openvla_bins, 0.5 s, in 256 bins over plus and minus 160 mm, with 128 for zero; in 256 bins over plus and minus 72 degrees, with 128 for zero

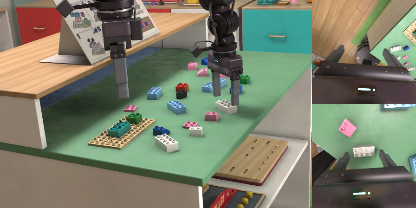R 196 -22 1458, 8 94 33, -42 -27 87, 84. L -62 -41 957, 8 94 33, -8 -33 94, 110. Base. Camera 519, -8 -94 -33

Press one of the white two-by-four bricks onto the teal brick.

129 147 134 128 128 128 195 128 128 128 128 128 128 255 128 128 128
